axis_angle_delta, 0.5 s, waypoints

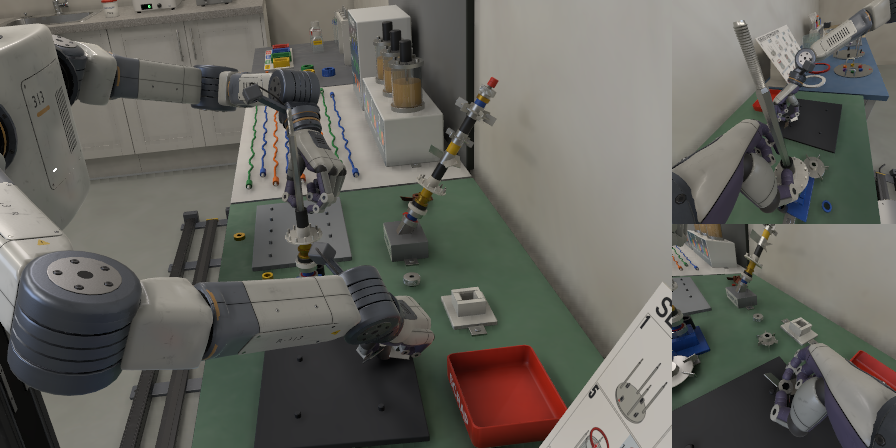R 571 -184 28, -24 38 -89, 84 54 1, 9, tips 18 30 107, 19 62 108, 6 45 63, -10 43 56, -22 41 51. L 476 17 162, -32 -30 -90, -64 77 -2, 12, tips 17 -27 107, 18 -66 108, 6 -43 74, -10 -40 66, -21 -39 59. Camera 491 -976 612, 3 90 -43, 99 -8 -9

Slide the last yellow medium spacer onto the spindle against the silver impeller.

right position: -0.2 2.2 6.8; rotation: 0.00 0.00 1.00 9.6; gripper: 0.0; thumb: 0.1 0.7 -0.3; index: 0.1 -0.7 -0.4; middle: 0.0 0.0 0.0; ring: 0.0 0.0 0.0; little: 0.1 -0.1 0.1
left position: 1.6 5.1 0.5; rotation: 0.84 -0.55 0.03 0.1; gripper: 1.3; thumb: 0.0 0.0 0.0; middle: 0.0 0.0 -0.1; ring: 0.0 -0.1 0.0; little: 0.0 0.0 0.0
